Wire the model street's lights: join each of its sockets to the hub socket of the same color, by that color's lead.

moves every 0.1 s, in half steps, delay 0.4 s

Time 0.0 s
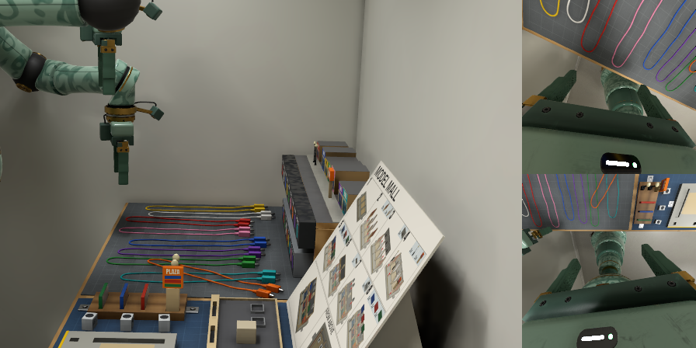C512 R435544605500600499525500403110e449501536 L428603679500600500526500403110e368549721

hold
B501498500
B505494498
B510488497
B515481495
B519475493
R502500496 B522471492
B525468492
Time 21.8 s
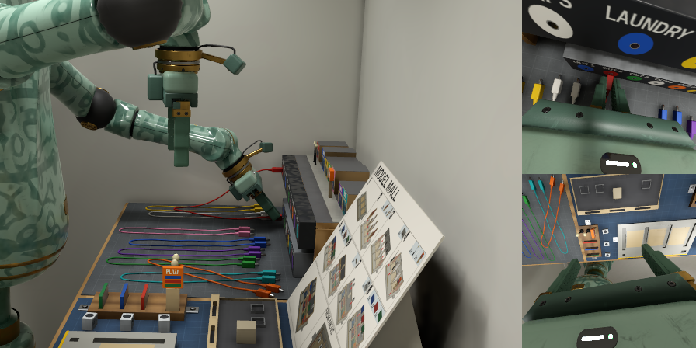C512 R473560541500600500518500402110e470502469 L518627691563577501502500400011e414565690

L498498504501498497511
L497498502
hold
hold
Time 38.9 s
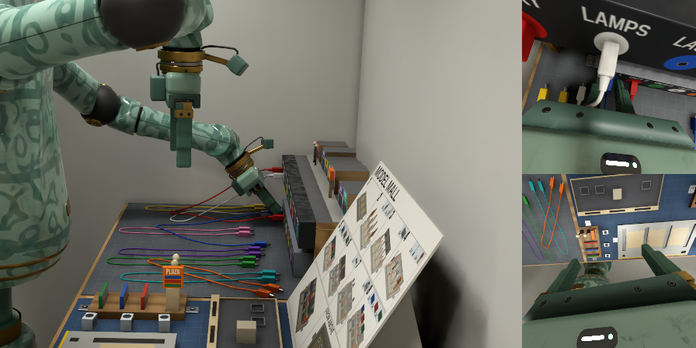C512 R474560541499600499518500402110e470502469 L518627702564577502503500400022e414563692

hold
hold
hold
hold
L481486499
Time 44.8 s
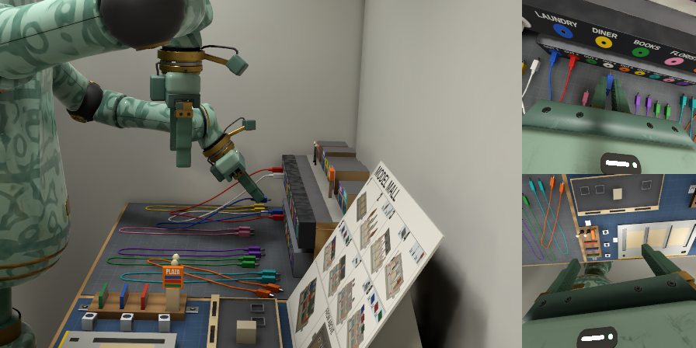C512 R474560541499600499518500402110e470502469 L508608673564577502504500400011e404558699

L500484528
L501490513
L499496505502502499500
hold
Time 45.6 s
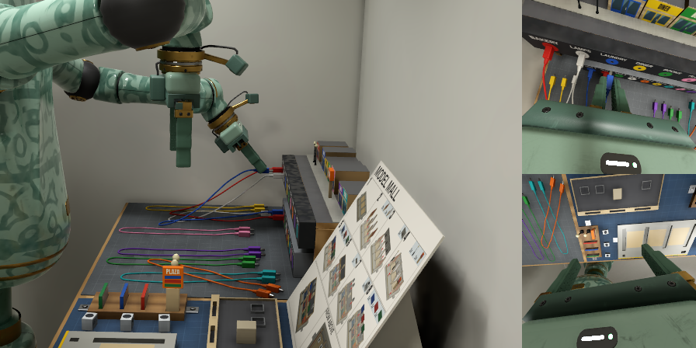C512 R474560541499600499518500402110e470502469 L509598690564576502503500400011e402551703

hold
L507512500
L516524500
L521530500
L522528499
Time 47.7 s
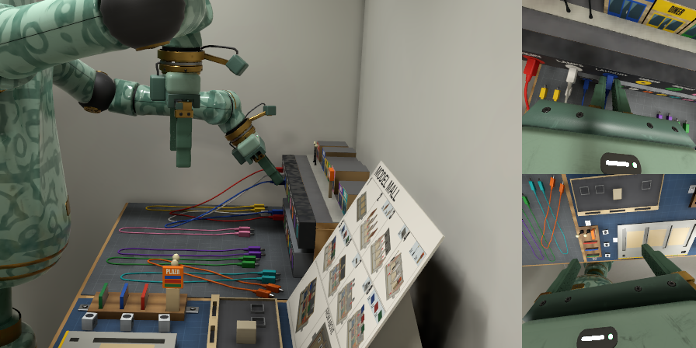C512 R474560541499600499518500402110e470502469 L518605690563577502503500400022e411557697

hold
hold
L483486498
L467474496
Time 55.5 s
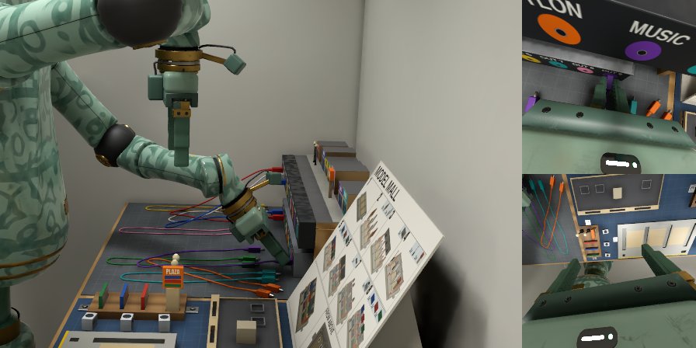C512 R473560541500600499518500402110e470502469 L520626614563577502502500400011e430580660

hold
hold
hold
hold
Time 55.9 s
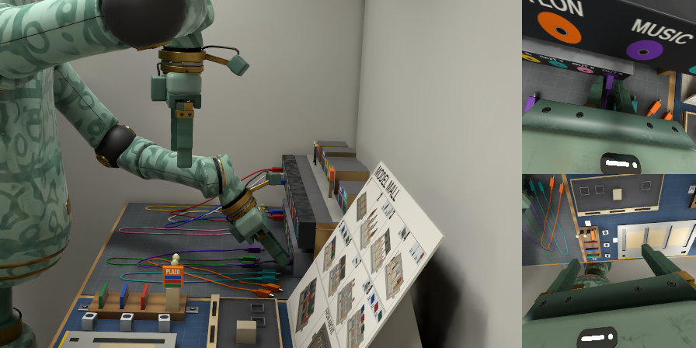C512 R474560541499600499518500402110e470502469 L520627614564577501502500400022e429580661

L498498501
hold
L497496499
L486486499
L468472500
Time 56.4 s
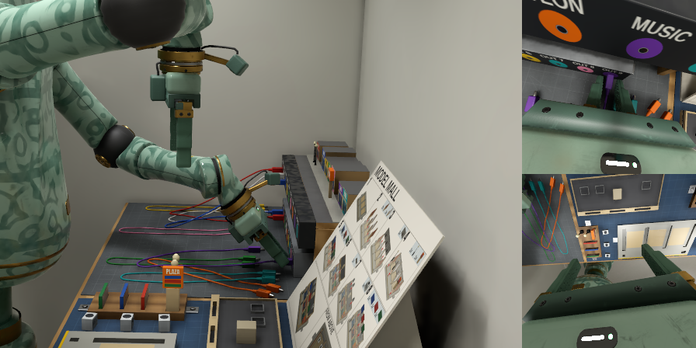C512 R474560541499600499518500402110e470502469 L519627614564577501502500400022e429580661

L452456505
L444450515
L452462549e463490556
L464484581e459476573
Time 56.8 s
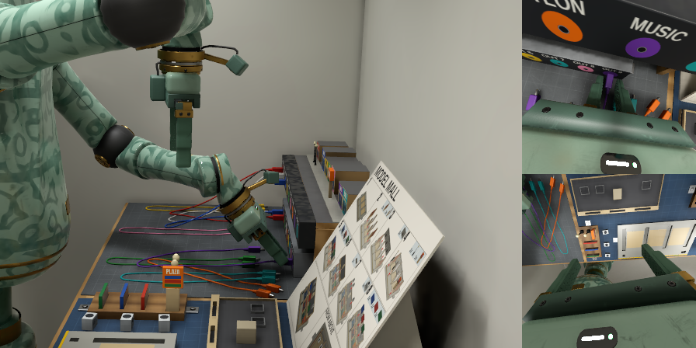C512 R474560541499600499518500402110e470502469 L518625614564577501502500400022e428581661

L474496601500498500500e454468580
L475500600e453466574
L478500589e458466562
L484502572e465470546
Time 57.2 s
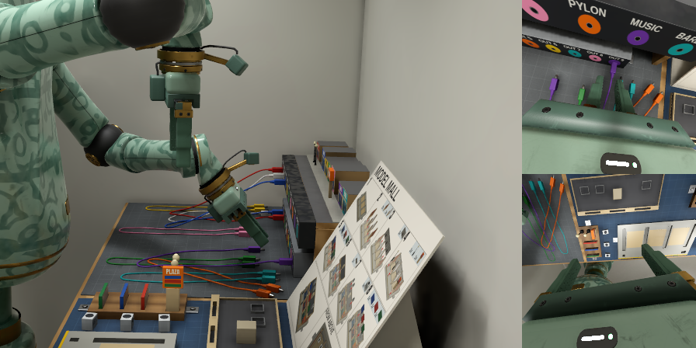C512 R474560541499600500518500402110e470502469 L508617618564577501502500400022e421581669

L491510545e478482527
L497516523
L500512507
hold
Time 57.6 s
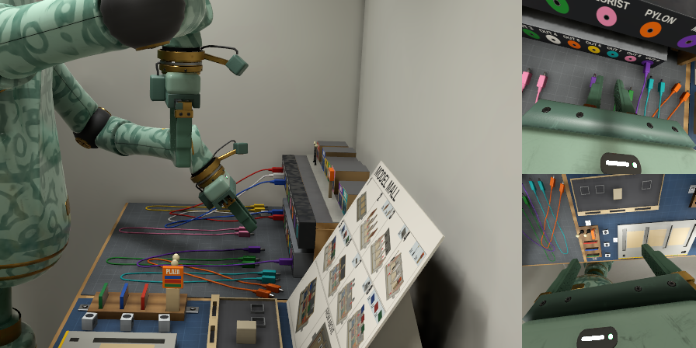C512 R474560541499600500518500402110e470502469 L503616638564577502503499400022e412574684

hold
hold
hold
hold
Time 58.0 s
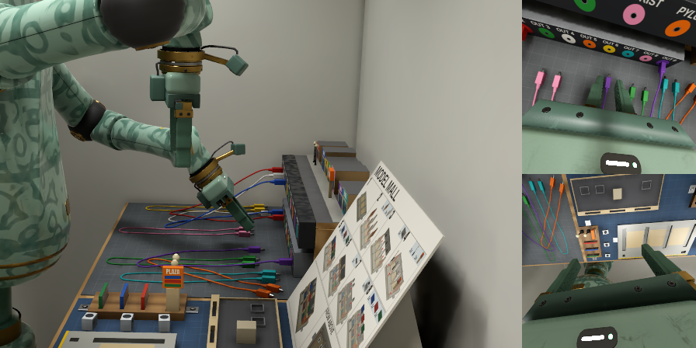C512 R474560541499600499518500402110e470502469 L502619645564577502503499400022e409572687

hold
L502500499
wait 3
L502512499
L506528499
L510536497
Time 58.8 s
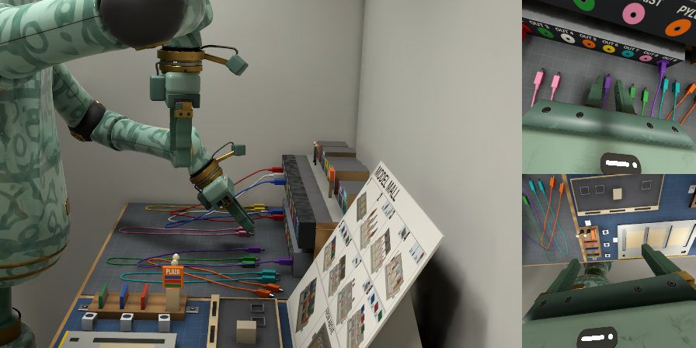C512 R474560541499600499518500402110e470502469 L502619644564577502503500400022e409572687

L510534497
L506530499
L503528501
L503524501
L503518501
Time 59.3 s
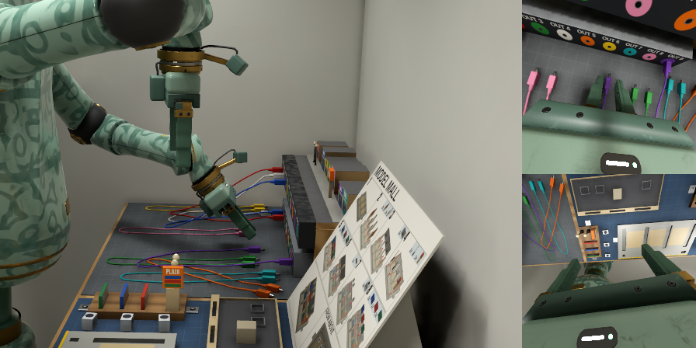C512 R474560541499600499518500402110e470502469 L504624644564577502503500400022e410573685

hold
hold
L500502500502500499478
hold
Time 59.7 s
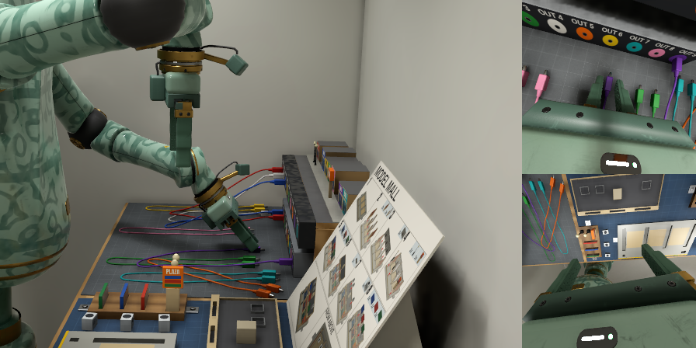C512 R474560541499600499518500402110e470502469 L505630644564577502503500400022e410576683

hold
hold
hold
hold
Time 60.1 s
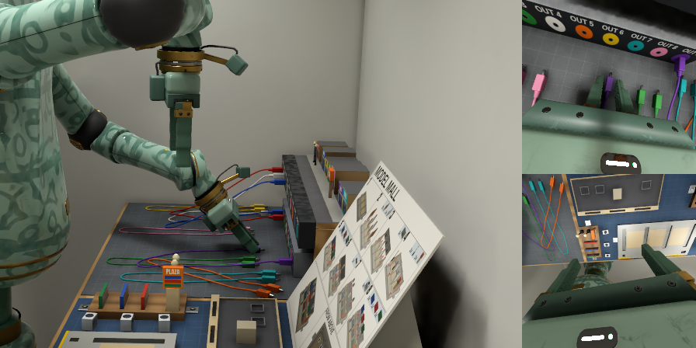C512 R474560541500600499518500402110e470502469 L505631644565576502503500400011e410576682

L497484502
L494464501
L495438499
L498424492
L506426466e528488500
L514438441
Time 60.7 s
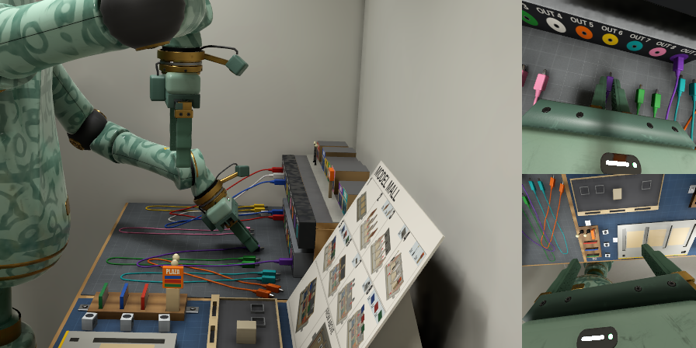C512 R474560541499600499518500402110e470502469 L505629644564576502503500400011e410576683

L517448423
L518452415
L518454415
L515456419
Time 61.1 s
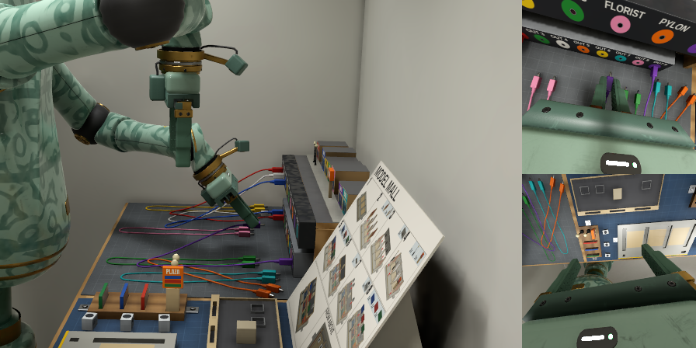C512 R474560541500600499518500402110e470502469 L505615640565576502503500400011e412573685

L514462429
L512468442e539498456
L508478458e527496470
L505484476
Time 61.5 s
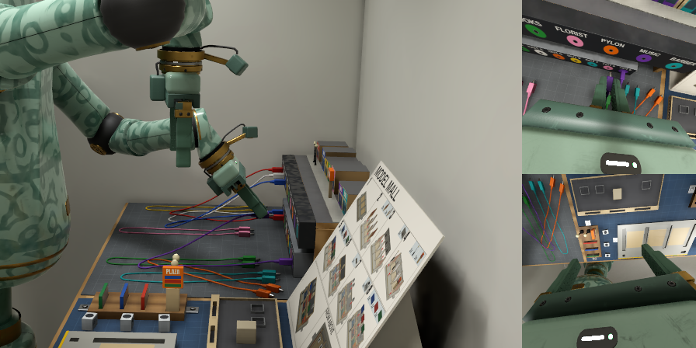C512 R474560541499600499518500402110e470502469 L509605623564576502503500400011e422576674

L500494488
hold
hold
L500498500
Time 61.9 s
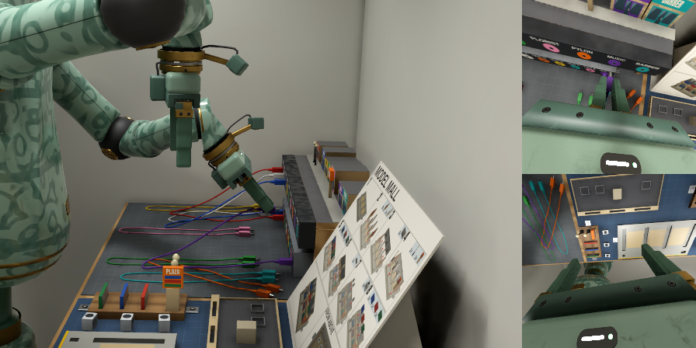C512 R474560541499600499518500402110e470502469 L511599611564576502503500400011e431577664

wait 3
L507512500
L514524501
L519528501
L519524501
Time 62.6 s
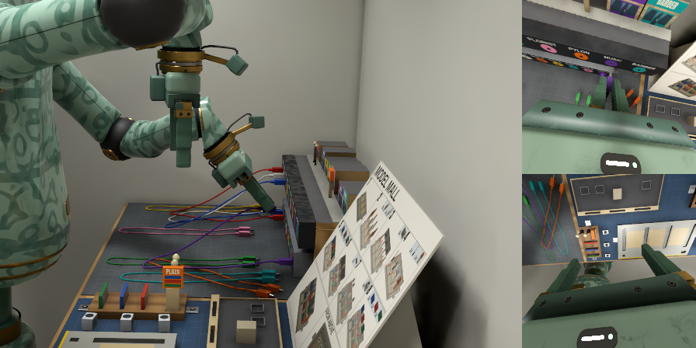C512 R474560541499600499518500402110e470502469 L511598611564576502503500400011e431577664

L522514501
L523504503
L524498502
L523500500
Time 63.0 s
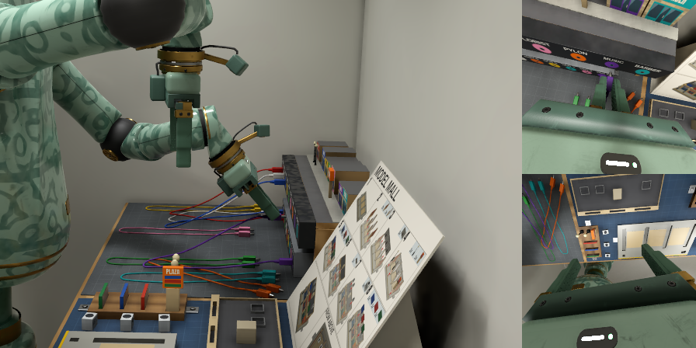C512 R474560541499600499518500402110e470502469 L514603611564576502503500400011e432577663

L523498500
L524498502499500498500
L523498503
hold
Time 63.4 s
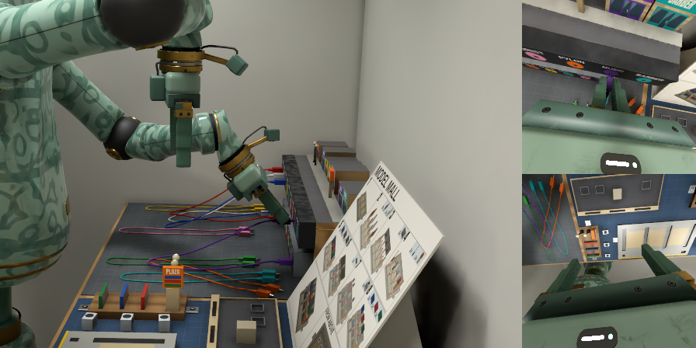C512 R474560541500600499518500402110e470502469 L519605611564577502503500400011e434576662

hold
hold
L508498502
L498498501500500496511
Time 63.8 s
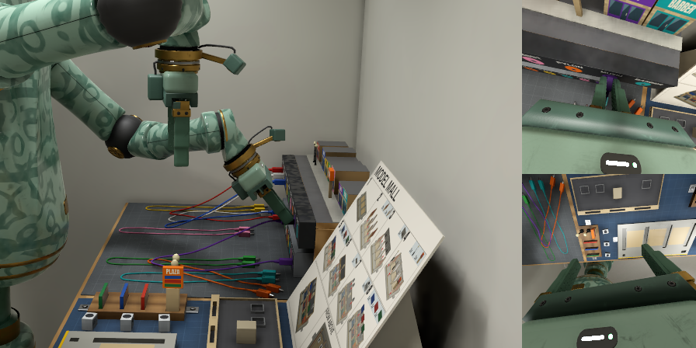C512 R473560541500600499518500402110e470502469 L520604611563578501503500400011e435575660

L497498502
hold
L496498500
hold
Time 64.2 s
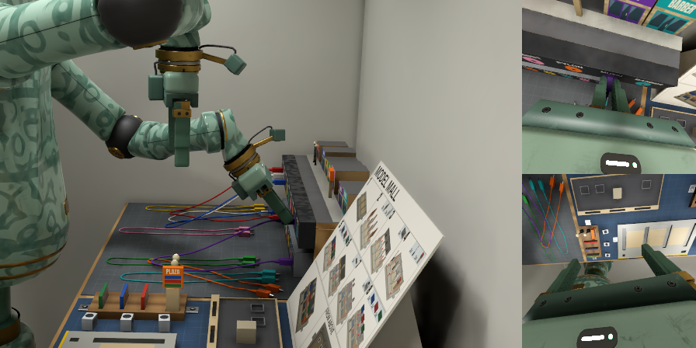C512 R474560541500600499518500402110e470502469 L520604611563578501503500400014e435575660

hold
hold
L484486500
L466474501
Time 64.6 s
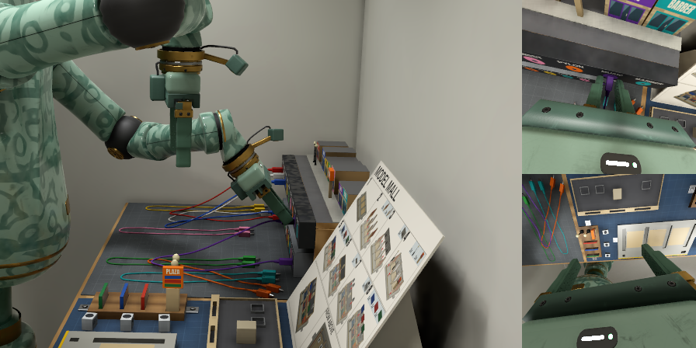C512 R474560541500600499518500402110e470502469 L520604611564577501502500400022e434576661

L446474511
L432484526e461506544
L431496552500502500500
L436510572500504500500
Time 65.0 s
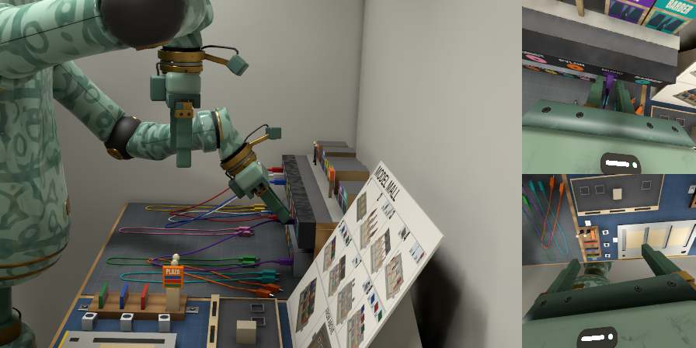C512 R474560541499600499518500402110e470502469 L518603611564577501503500400022e434576662

L449536572501504502500
L464562561501504502500
L484572535
L497570515502502499500
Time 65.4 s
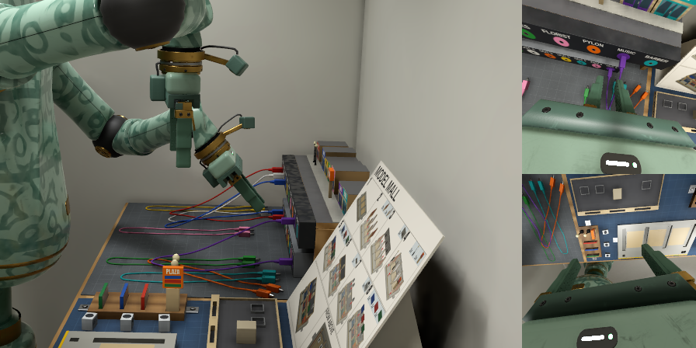C512 R474560541499600500518500402110e470502469 L505600619565576500501499400022e426577670

L504552502
L504534502
L502516499
hold
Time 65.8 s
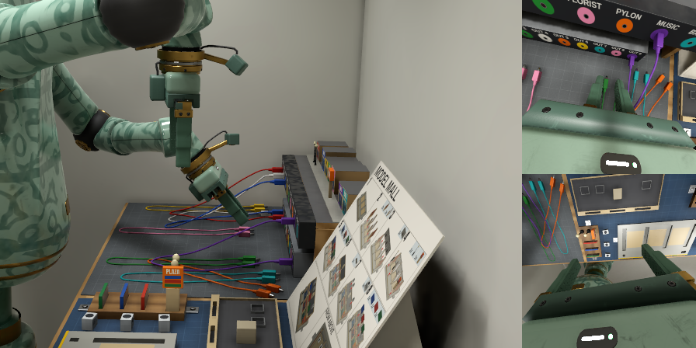C512 R474560541499600500518500402110e470502469 L499612629564577499499500400022e413576681

hold
L498498501
hold
hold
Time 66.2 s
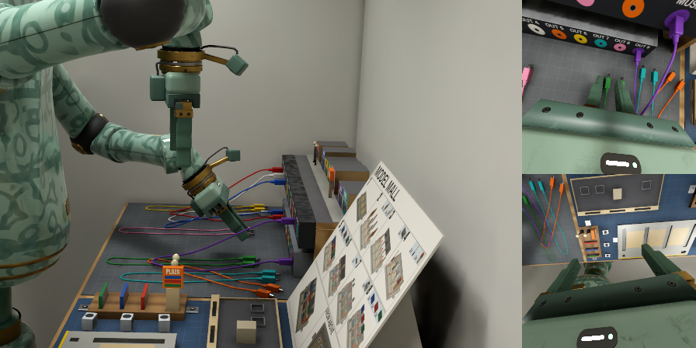C512 R474560541499600499518500402110e470502469 L500619629564576499499500400022e412578680

hold
L504514500
L506528499500496500500
L506536499
L506534499500496500500e504506491
L504530500
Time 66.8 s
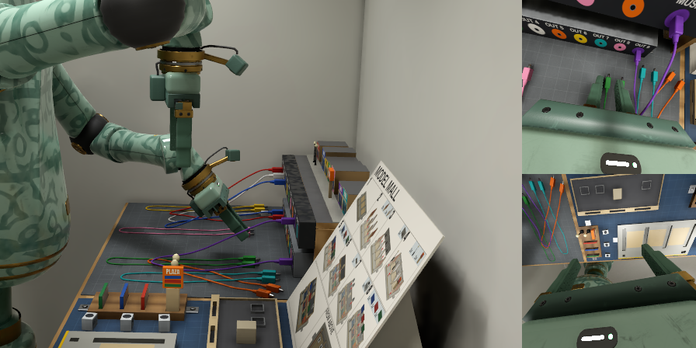C512 R474560541499600499518500402110e470502469 L500619629564576499499500400022e412578680

L504524500
L502522499
L503518501
hold
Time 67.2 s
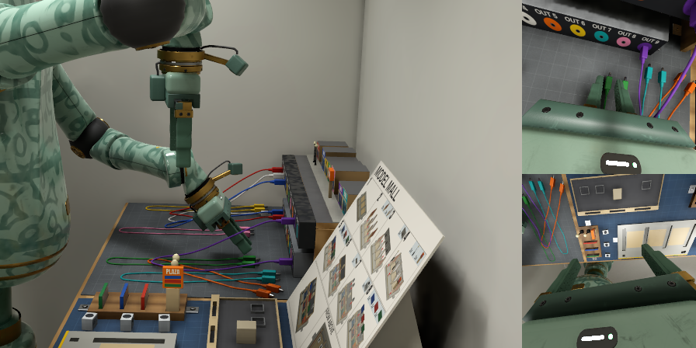C512 R474560541499600499518500402110e470502469 L502627629564577501502500400022e412580677

L500502500
L500500500500500500478
hold
hold
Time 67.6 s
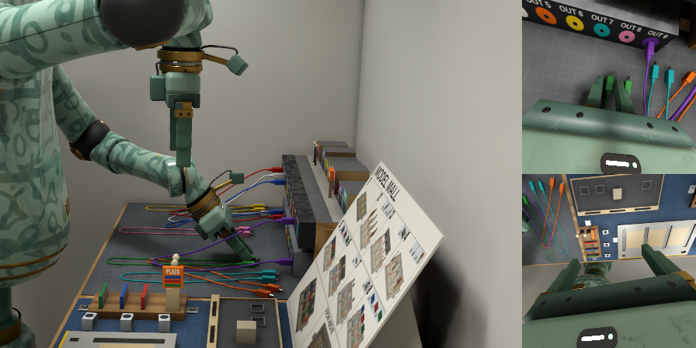C512 R474560541499600499518500402110e470502469 L502631629564577501502500400022e412580676

hold
hold
hold
hold
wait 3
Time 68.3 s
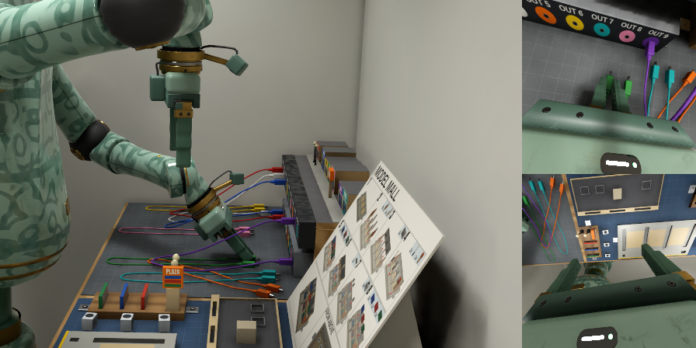C512 R474560541499600499518500402110e470502469 L502631629564577501502500400011e412580676

L497480499
L495458499
L496432500
L496416500
L499404505e518476519
L503404512500498500500e522470522
L512416540
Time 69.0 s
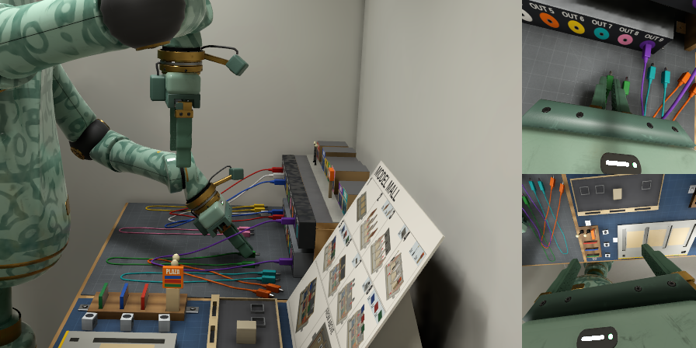C512 R474560541499600499518500402110e470502469 L502627629564577501502500400011e412580677

L519436568
L526462587
L527480593
L524490585
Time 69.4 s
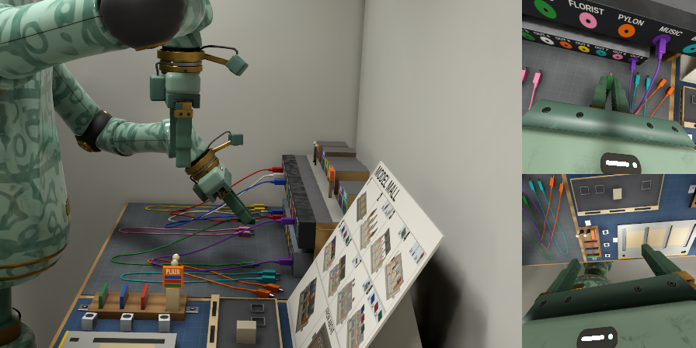C512 R474560541499600499518500402110e470502469 L501608630564576501502500400011e415575681

L521494571
L514496552
L508496533
L504496514
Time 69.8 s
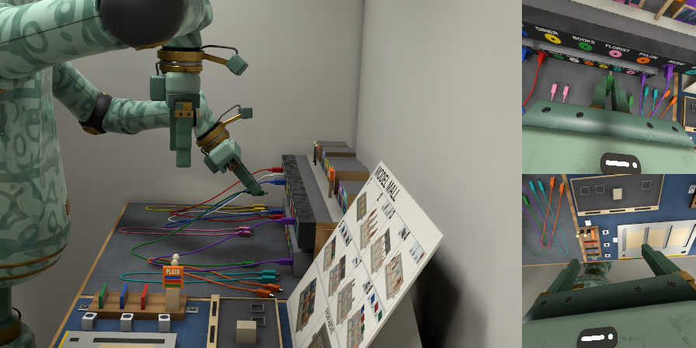C512 R474560541499600499518500402110e470502469 L506599646564577502502500400011e414567689

hold
L500500500
hold
hold
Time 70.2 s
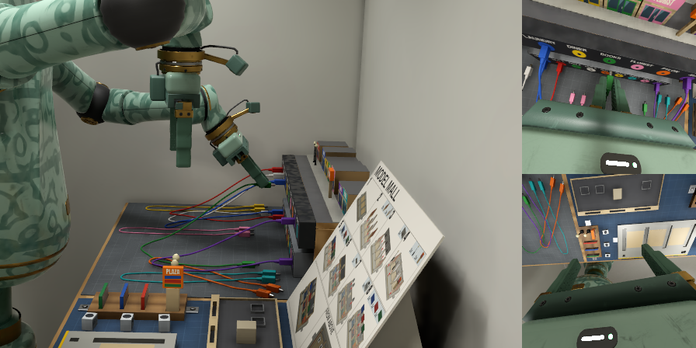C512 R474560541499600499518500402110e470502469 L510598658564577501502500400011e411562694

hold
L506512499
L516524500
L522530501
L522528501
L522518501
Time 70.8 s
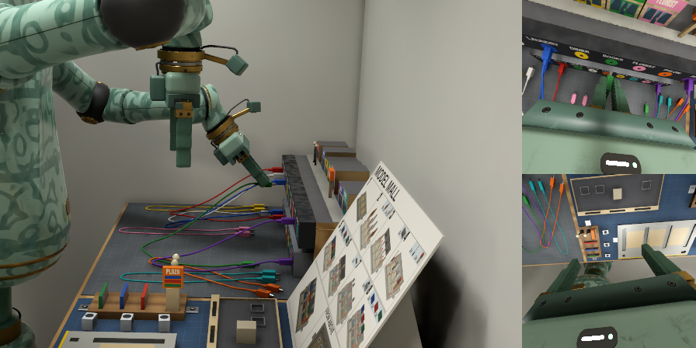C512 R474560541499600499518500402110e470502469 L510598658564577502502500400011e411562693

L523506500
L525500499
L525500499
L526500501
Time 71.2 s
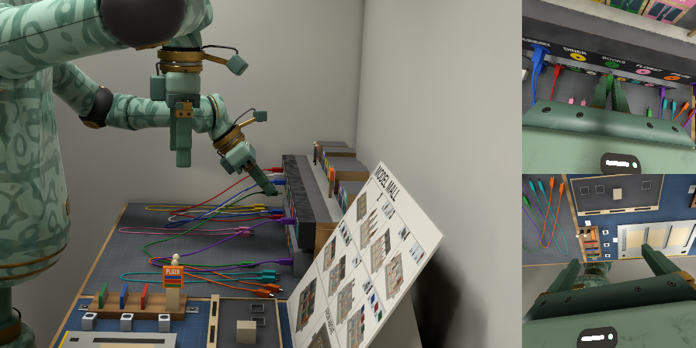C512 R474560541499600499518500402110e470502469 L514604659564577502502500400011e414565691

L529500502
L524500502
hold
hold
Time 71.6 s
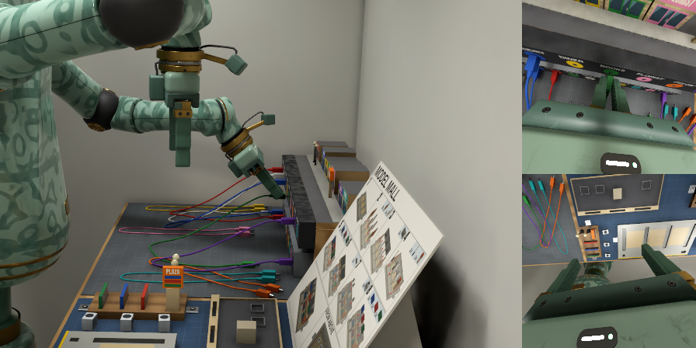C512 R474560541500600499518500402110e470502469 L518605658564577502502500400011e417566688

hold
L508500502
L498500501500500496511
L498500501
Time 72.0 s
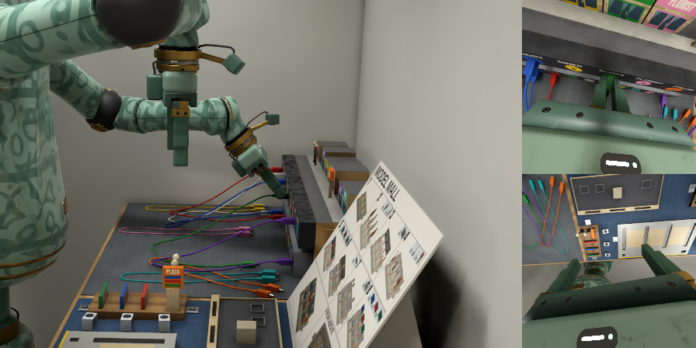C512 R473560541500600499518500402110e470502469 L519605658563578502502500400011e419566687

L496502500
L496498500500500500500
hold
hold
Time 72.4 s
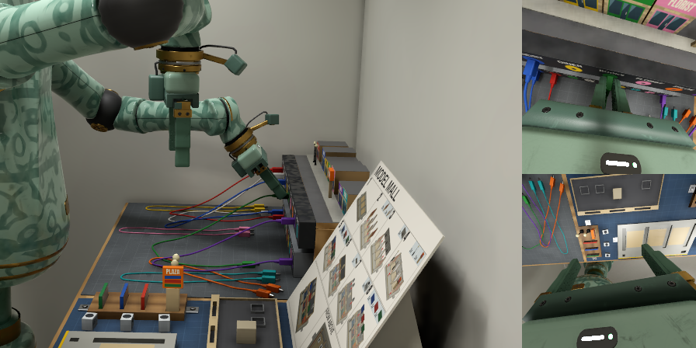C512 R474560541499600499518500402110e470502469 L519605658564577501502500400022e418566688

hold
hold
hold
L497500499
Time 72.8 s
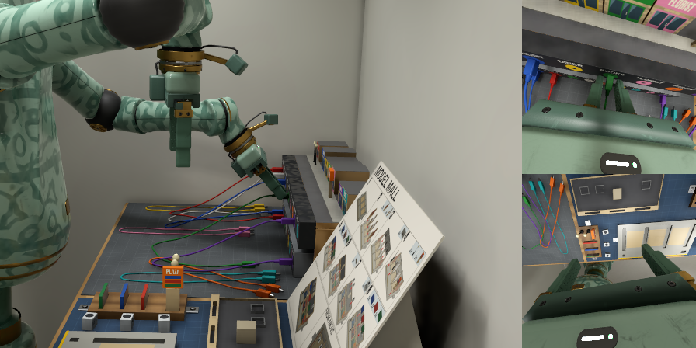C512 R474560541500600499518500402110e470502469 L519605658564577501502500400022e418566688

L498500501
hold
hold
hold
